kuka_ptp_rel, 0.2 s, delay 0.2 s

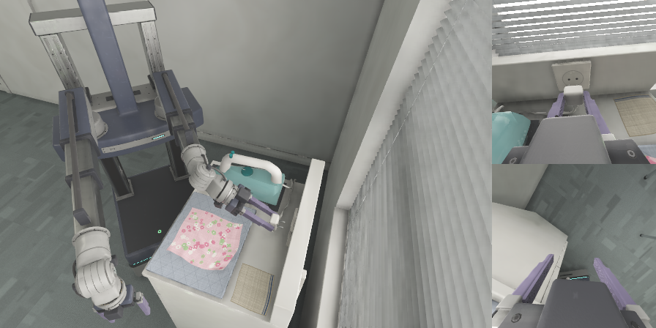R joints 0 138 163 0 -90 15, 752 -164 737, 0 0 -100, -25 -97 0, 80. L joints -4 53 78 -55 -53 68, 733 277 867, 64 62 -46, 70 -72 1, 35. Torso joints 486. Camera 1097 3 1546, -63 32 -70, 44 90 1

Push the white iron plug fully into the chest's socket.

L: GRIP(0.0)
